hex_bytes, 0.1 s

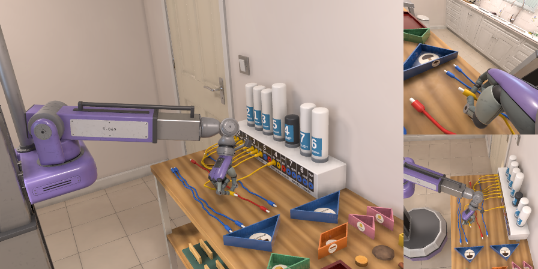R 23 712 1166, 27 96 -12, -72 12 -69, 0, tips 18 39 104, 19 60 102, 7 32 70, -8 29 65, -17 31 57. Base. Camera 767, -4 38 92, 99 11 0

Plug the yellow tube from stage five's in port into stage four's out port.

7F072B7F68737CD6D1FFF800800800800800800800800800800800800800800800800800800
